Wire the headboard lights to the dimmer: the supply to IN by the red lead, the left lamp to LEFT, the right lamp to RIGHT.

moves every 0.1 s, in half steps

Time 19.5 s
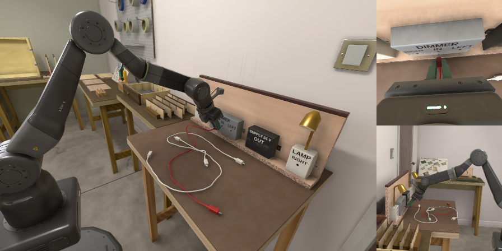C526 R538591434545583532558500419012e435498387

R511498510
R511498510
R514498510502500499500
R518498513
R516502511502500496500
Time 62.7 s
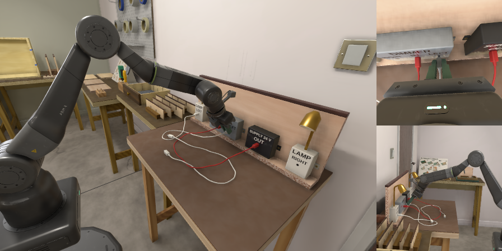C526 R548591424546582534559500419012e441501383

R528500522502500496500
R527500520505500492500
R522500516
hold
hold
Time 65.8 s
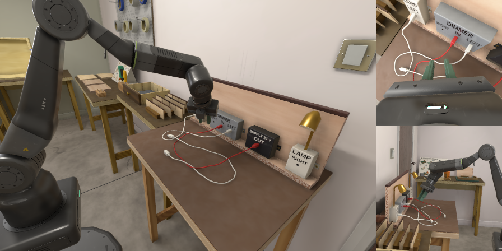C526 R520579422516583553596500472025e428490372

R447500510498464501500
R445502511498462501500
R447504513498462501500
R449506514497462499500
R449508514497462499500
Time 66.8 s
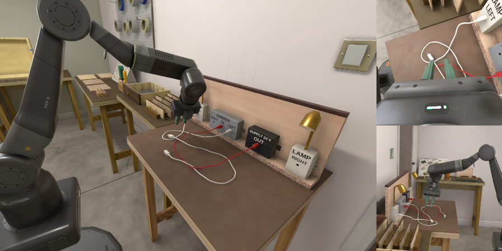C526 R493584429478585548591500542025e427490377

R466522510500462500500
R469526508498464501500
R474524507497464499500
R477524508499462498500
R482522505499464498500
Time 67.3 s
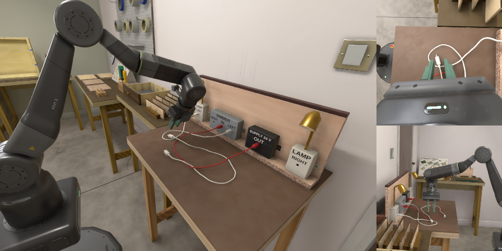C526 R486591432463586537570500571025e431494382

R483520504499466498500
R488516503500474500500
R492512503500484500500
R496506500
hold
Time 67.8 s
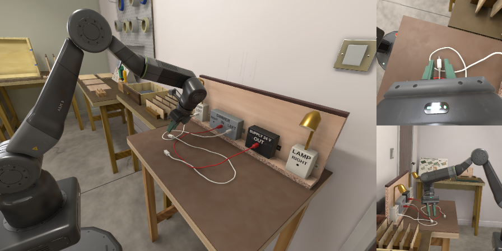C526 R483595433457586528554500584025e433497387

hold
hold
R499506498499502498495
R498514497498504497500
R498526497498506497500
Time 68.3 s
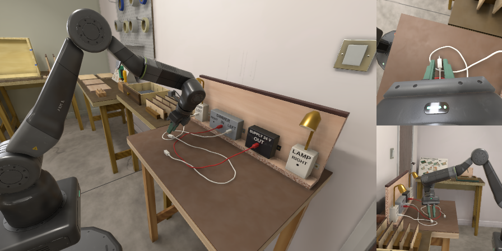C526 R483597433459587528556500583020e433497387

R499534498500506496500
R500532500
R500522500499500498500
R499512498
hold
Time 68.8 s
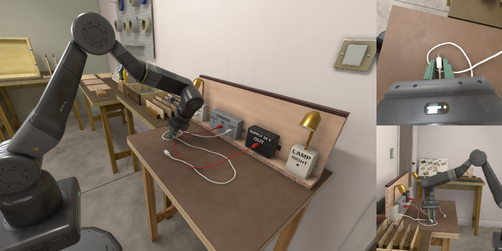C526 R483604433461588528558500582020e435498388

hold
R499498498500502500480
hold
hold
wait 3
R497492499
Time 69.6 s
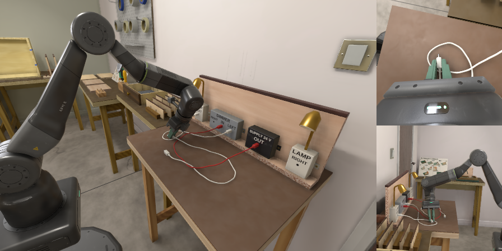C526 R483604432461588528558500581012e434498388

R497484499
R500474500500504500500
R500466500500510500500
R503462501500514500500
R506462501500516500500
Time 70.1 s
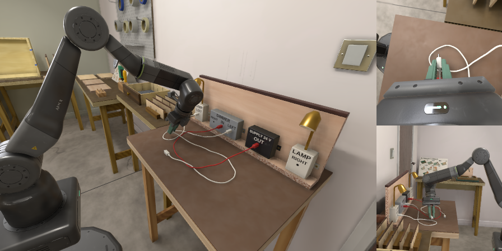C526 R483597433463588530563500577012e431495385

R511464502501524502500
R515464502503534501500
R518466503503538501500
R519468504501538502500
R522470505500538500500
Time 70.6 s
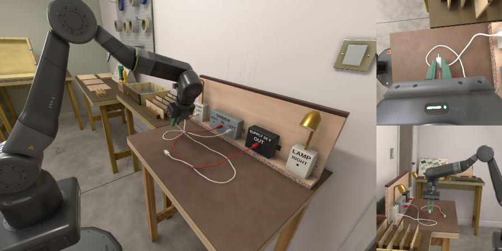C526 R488587434473587541584500555012e427491381

R526472507502538499500
R528474506503538501500
R530476507503536501500
R533478507502536499500
R535482506502538499500
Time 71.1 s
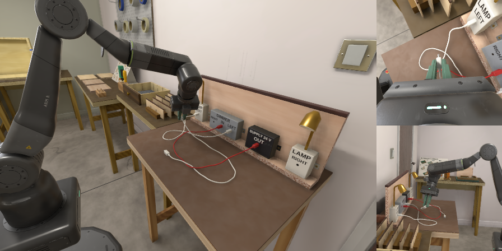C526 R496581436489586549598500522012e424489378

R536488508502538499500
R537490510503538501500
R537494510503538501500
R537498510500538500500
R537502510502538499500
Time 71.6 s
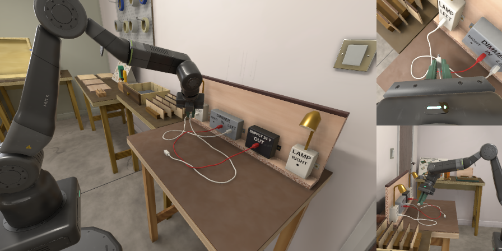C526 R507579438507586551599500486012e423489378

R537504510502536499500
R537510510502536499500
R535514511502538499500
R531518508502538499500
R530522507501538497500
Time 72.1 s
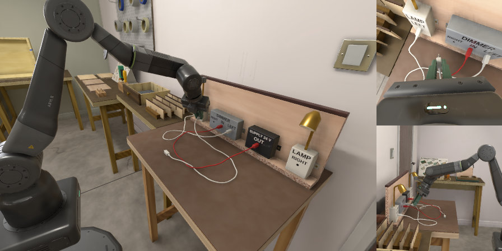C526 R517582441525585547588500452012e425491382

R529524508501538497500
R526524507502538499500
R523524507502538499500
R519522504502536499500
R512516504502528499500
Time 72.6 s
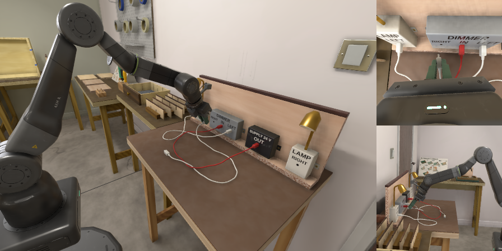C526 R525589443541584536566500425012e427494388

R508514502502518499500
R506506501499510498500
R502500499
R499498498500500500500
hold
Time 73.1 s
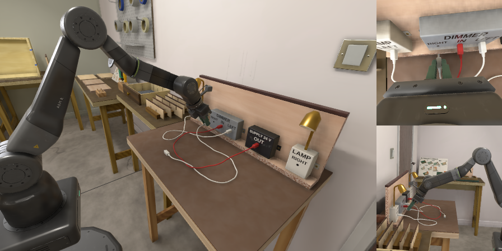C526 R526591443544584532559500419012e428495390

hold
R505498504502500499500
R511498510
R515498512
R515498512
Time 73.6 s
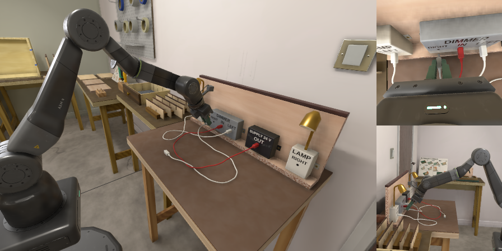C526 R528591445544583532559500419012e429497391

R514498510
R512498507
R512498507
R513498509501500497500
R514498510
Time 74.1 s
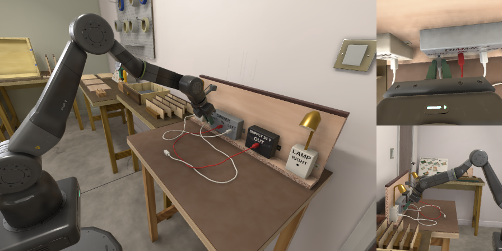C526 R531591447544584532559500419012e432499393

R514498510
hold
R510500508
hold
hold
R511500510
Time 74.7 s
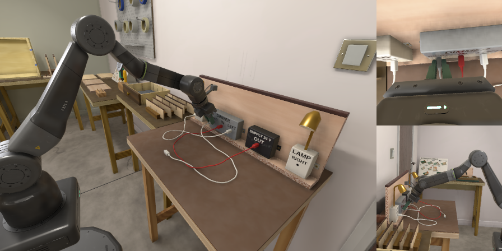C526 R532591448544584532559500419012e432500393

R514500510504500495500
R514500510
hold
R509500506503500498500
R502498503
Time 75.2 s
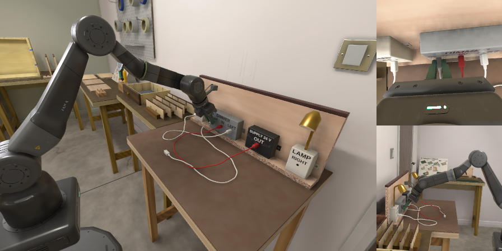C526 R532591448544584532558500419012e433500393

R497498499
R495498496501498497500
hold
hold
R497498499500500500513
R500498500
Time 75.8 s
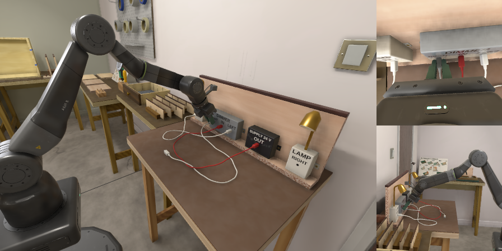C526 R532591448545583533559500419012e432499393

hold
hold
R495494496
R487488491
R480480487
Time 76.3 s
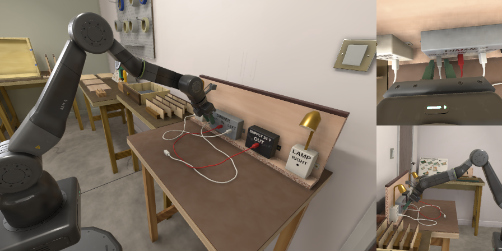C526 R531590447545583533559500419025e431498392

R474474481
R469472474500494500500
R467472471500484500500
R465474468500474500500
R461476465500468500500
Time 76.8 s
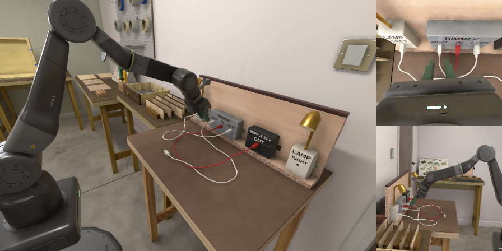C526 R522583440540583539570500428025e424491385

R459478462500464500500
R456484457500462500500
R455486455500462500500
R454490454500462500500
R453494452500460500500
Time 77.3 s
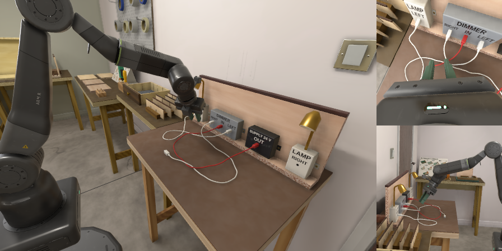C526 R510579428525582551590499457025e418486374

R452496450500460500500
R450498451500462500500
R450502451501462502500
R453508452501462502500
R456510454500462500500
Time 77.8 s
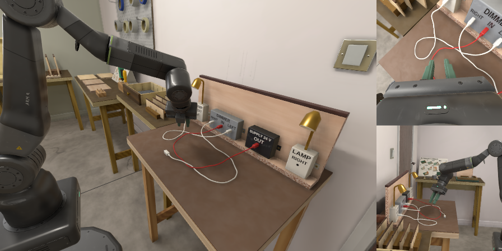C526 R497580415505582557600500492025e416483367

R456514457500462500500
R459518458500462500500
R462524460500462500500
R466526465500462500500
R469528470500462500500
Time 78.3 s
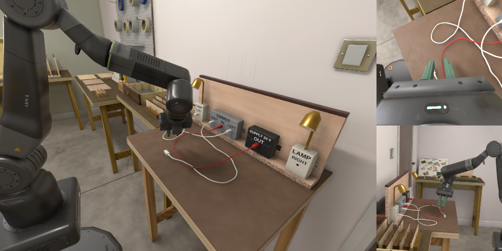C526 R487586404484582555596499528025e419484364

R474530474500462500500
R479532478498462501500
R482528483500464500500
R485524488500472500500
R489518490500482500500
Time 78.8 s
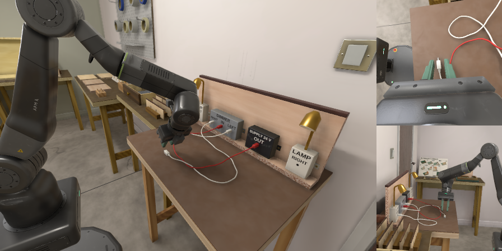C526 R482594400468582548583500556025e427488365

R494510494
R498502497500498500500
hold
hold
R498508501
R498516501499500498500
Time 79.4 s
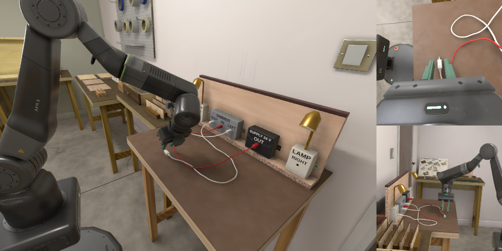C526 R482596399467582547581500558025e429489366

R498528501
R497534499497502499500
R499530498
R497518499500500500500
R498508501
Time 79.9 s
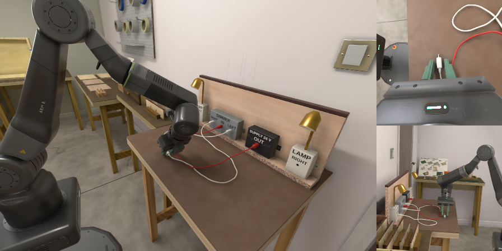C526 R482603399467582547582500558025e432491367

hold
hold
R499498498500500500475
hold
hold
hold
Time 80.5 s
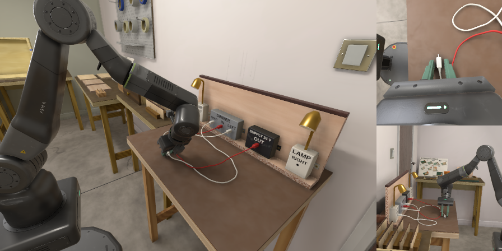C526 R482604399467582547582500558016e433491367

hold
hold
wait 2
R498492501
R498484501
R498474501500506500500
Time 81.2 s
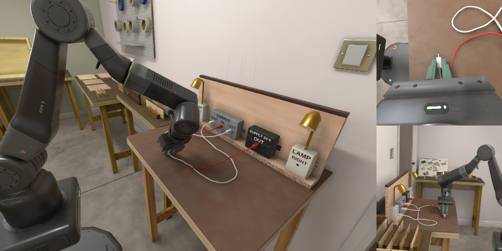C526 R482601399467582547582500557012e432491367

R500466500500512500500
R509456496500512500500
R521448492500514500500
R533444488500522500500
R544442484502530499500
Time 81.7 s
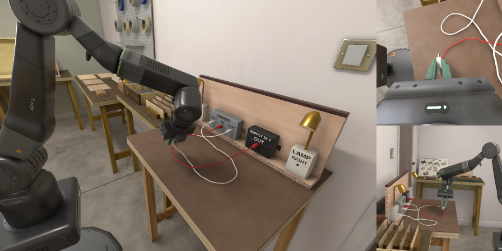C526 R488588397476582552591500542012e426487364

R557446478500534500500
R569450475500536500500
R583456470500538500500
R593464467501538497500
R598472464501538497500
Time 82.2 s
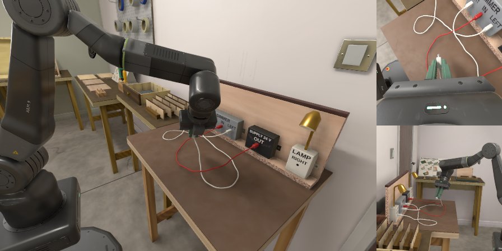C526 R510577389495582557600500509012e427488359

R601478464500538500500
R601484464500538500500
R602492463499538498500
R602496463499538498500
R602502463502538499500
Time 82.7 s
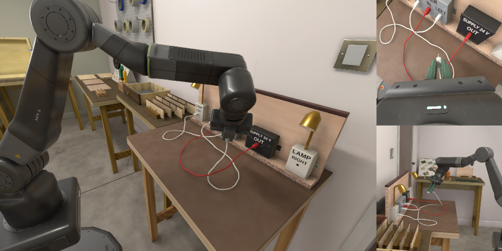C526 R539574379515582555596501473012e440495356

R602506463501538497500
R602512463499538498500
R603518465499538498500
R602524466499538498500
R594528468499538498500
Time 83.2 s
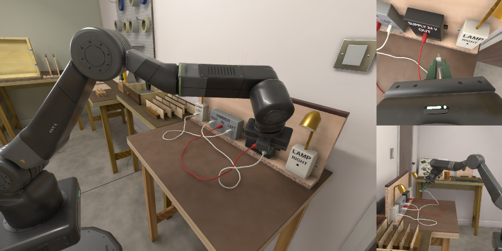C526 R567579368533582546581500441012e456508354

R583532470501536497500
R570538476501536497500
R558542479500534500500
R542538487500526500500
R528532492499516498500
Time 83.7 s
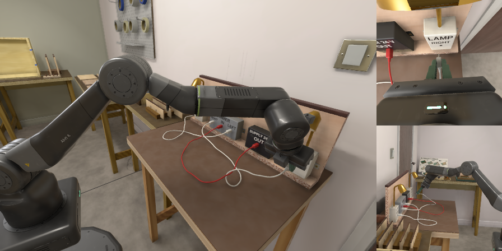C526 R584590362545582535560501420012e466521354

R514516496
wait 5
R497498502
hold
hold
hold
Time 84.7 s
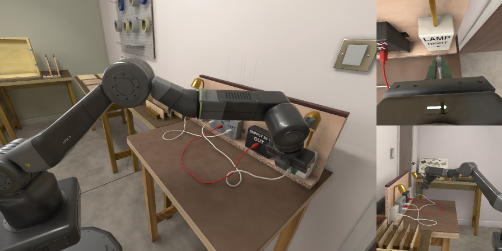C526 R585591362546582534559500419012e468522355

R503498505500502500500
R509498511
R513498513502500499500
R514496510501500497500
R512496511
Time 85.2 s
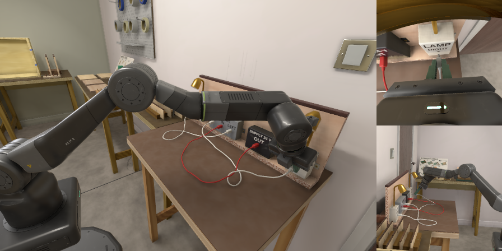C526 R589591364547582534558500419012e470525356

R510498512
R511496510
R511496510
R512498511
R513498513502500496500
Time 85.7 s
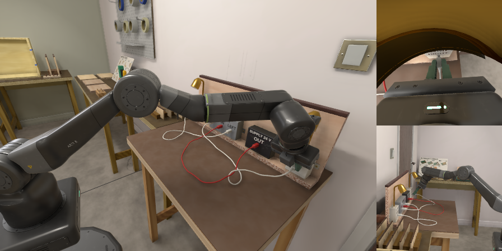C526 R591591365546582533559500419012e472529357

hold
hold
R517498515
R522498519503500493500
R524498523
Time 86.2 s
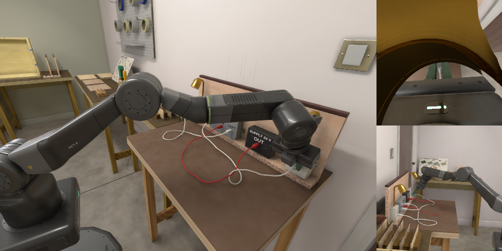C526 R592591366545582534559501419012e473532357

R522498519505502492500
hold
hold
R511498510503500493500
R500498504501500494500
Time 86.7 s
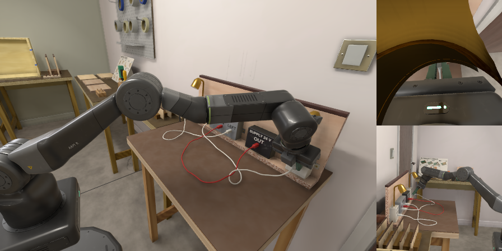C526 R592591366546582534559501419012e473532357

R496498500
R493498500501500497500
hold
hold
R497498502500498500513
R499498506
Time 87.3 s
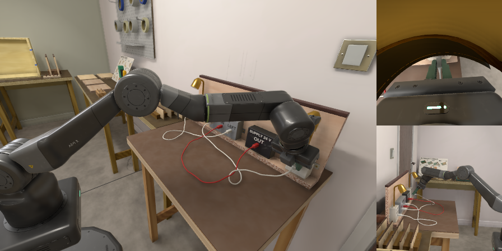C526 R592591366547581534558500419012e472529357

hold
R499496503500500500500
R494492499
R487486494
R479478485
